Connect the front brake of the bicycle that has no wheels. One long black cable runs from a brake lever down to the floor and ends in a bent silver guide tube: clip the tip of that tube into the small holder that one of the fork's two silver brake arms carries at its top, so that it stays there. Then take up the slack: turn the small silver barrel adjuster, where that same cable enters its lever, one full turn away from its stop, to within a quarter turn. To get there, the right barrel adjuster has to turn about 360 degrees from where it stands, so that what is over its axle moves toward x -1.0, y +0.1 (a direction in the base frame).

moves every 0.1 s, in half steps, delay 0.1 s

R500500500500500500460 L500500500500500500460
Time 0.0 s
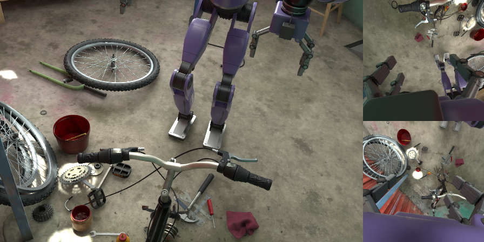C545 R457666540500600500595500468128e427619618 L585665477500600500405500532128e652617527

R492514495500510500460 L482518501498500504460
R481536491500524500460 L454548504493500509460
R471550487500532500500 L432566507491502512500
R469554486501534502460 L427570511490502515460
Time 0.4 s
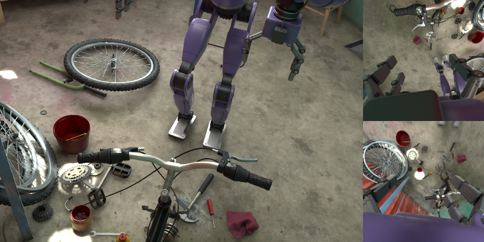C545 R455669540500600500592500460126e427620618 L580670478497600498405498532126e651619526

R471552487499534503460 L428568512490500518460
R472552489498534501460 L432568515490500518463e494522490
R469552491498534501465 L431570517491500519500e495520491
R467552492499534503500 L431572517491500519500e491524489
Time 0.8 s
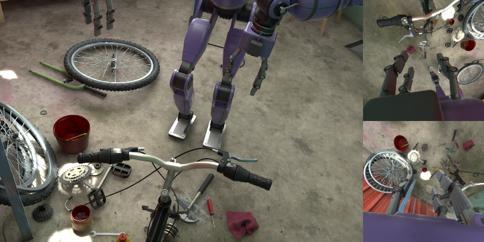C545 R448683536499600500576501435051e426623617 L563687481484598489406489533065e649624523

R467554492499534503500 L433572516491498519500e493530488
R470552492498534501500 L434572514490498522500e487530487
R468552493498534501500 L433572516491498524500e486534485
R468552493498534501500 L433572516491498524500
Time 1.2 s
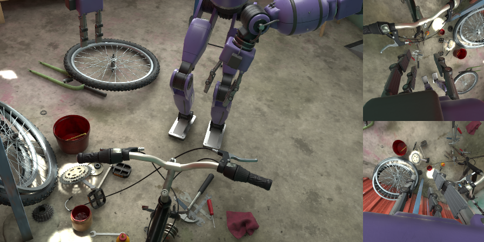C545 R441694534498600500556501417038e425625617 L548703484470594482408477533057e646630520

R469550491498534501500 L433572516491496524500
R469550491498534501500 L434572518489496525500
R470550492496534500500 L434570518490498527500
R468550493496534500500 L433570521492498526500
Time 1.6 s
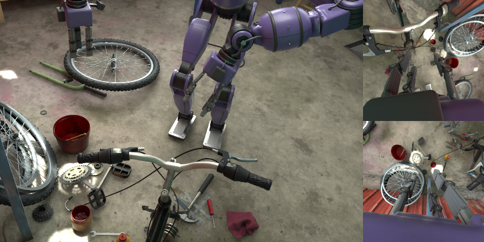C545 R434706532498600500532501405038e425628615 L533719487455585475413464533057e642640516

R468550493497534499500 L433568524492498526500
R470552492496532498500 L433568524492496526500
R473552493495532499500e500510493 L433568524494496525500e470602504
R471550494495534499500e500508493 L433568524494494525500e468608512
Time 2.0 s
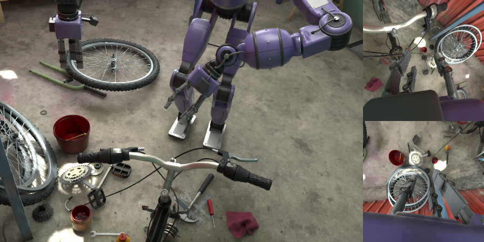C545 R427717531499600498507498400038e425632614 L518734492440574469420450534057e636658514

R471546494494534497500 L432568522493492523500
R472550496495534496500 L433568521493490520500
R474550495494534494500 L432568519492488518500
R473548493492532495500 L433570516494486517500e448618549
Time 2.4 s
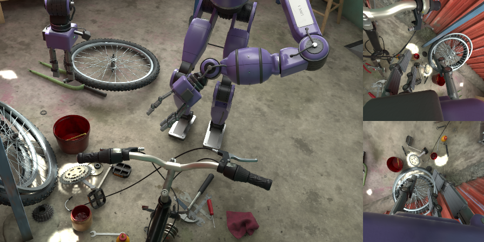C545 R421728529501600494481495402038e425635612 L503748497431563463427439532057e628683518

R472548496492532495500 L435570515495480515500e439612557
R472548496492532495500 L434570514493476511500e431608569
R472548496492532495500 L434570514493474509500e421602579
R473546497491534493500 L438568513495470508500e413590584
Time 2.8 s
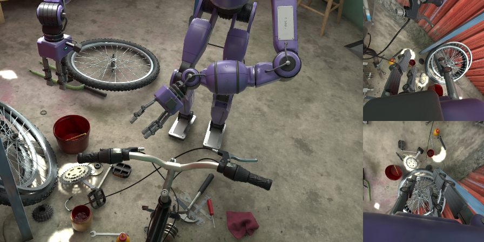C545 R415739528503599489457491410038e424640610 L488764501432554451429434525057e614707530

R472546500490534494500 L442564516494466506500e408576587
R472546500490532494500 L448556522493466504500e405560587
R470546501492532495500 L453550530495466503500e404544585
R472544503492532495500 L458544539497464502500e401530584
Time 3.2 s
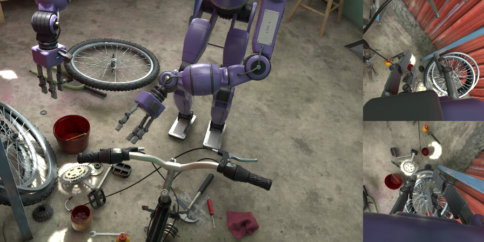C545 R409749528504598481435488425038e424645610 L476777505444549434428431510057e595723548

R479532503494524497500 L471530533497474502500
R489514502 L489512516498488501500
hold
hold
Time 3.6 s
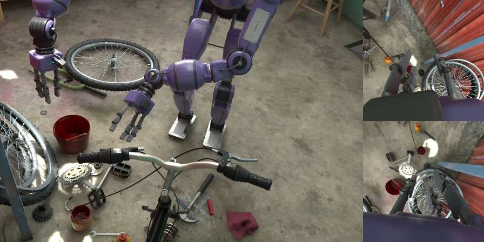C545 R405755528503597478425488435038e424648609 L471782510453547425428430501057e580727561

hold
R498502501 L500502500
R500510500e499506498 L500510500e498508501
R503520501e499516498 L501520502e498520501
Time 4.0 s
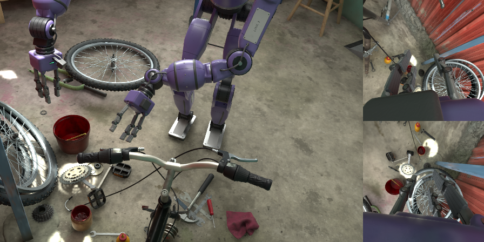C545 R405755528503597478425487435038e424648609 L471783510453548425428430500057e580727561

R503528501e497524499 L501528502e499530498
R500534500e496532500 L500534500e500538496
R500542500e496538498 L500542500502500499500e500544496
R500550500e495542496 L500550500e499546498
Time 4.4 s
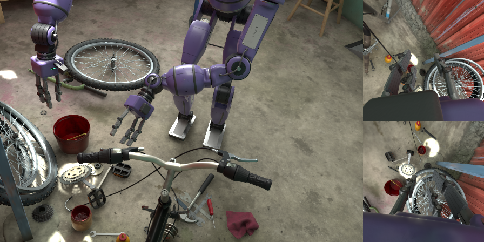C545 R405763529503597478425487435038e424653609 L471790510454548425428431500057e580733561

R498552501e495546496 L500552500e498546501
R498546501e496542498 L500546500e500546500
R500540500e495538499 L500540500e501546497
R500540500e495538499 L500540500e501546495
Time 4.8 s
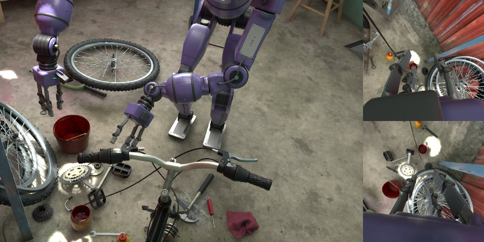C545 R405773529503597478425487435038e423663608 L471801510454549426428431500057e580743560

R500542500502500499500e495540499 L500542500e501548495
R500540500e495538499 L500540500e503548494
R500540500e495538499 L500540500e503548494
R500540500e494536501 L500540500e503548494
